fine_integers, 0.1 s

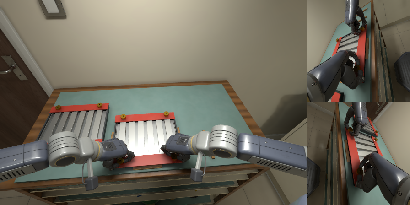R 349 -101 896, 0 0 -100, 58 81 0, 9, tips 11 30 106, 18 64 108, 6 45 63, -10 42 57, -22 41 51. L 346 100 894, -1 0 -100, -48 88 1, 5, tips 21 -33 106, 23 -62 107, 6 -45 63, -10 -42 56, -22 -41 51. Base. Camera 113 -6 1455, 69 -5 -72, -8 -100 0
34887,-10119,89602,-9618,-29905,-59,871,1079,3039,10645,1756,6362,10821,615,4458,6278,-1023,4179,5659,-2166,4149,5121,34588,9979,89369,7819,-30337,-98,524,2079,-3308,10568,2344,-6207,10666,641,-4457,6313,-1035,-4163,5644,-2159,-4088,5122,0,0,0

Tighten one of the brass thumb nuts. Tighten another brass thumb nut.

35009,-10293,89636,-9794,-29877,2,0,2175,4746,9641,2166,4551,9743,615,4498,6280,-1011,4267,5570,-2099,4070,5181,34681,9986,89454,7777,-30335,-79,0,2085,-4896,9659,2099,-4754,9784,641,-4464,6292,-1046,-4274,5586,-2135,-4137,5116,-15,-6,-2
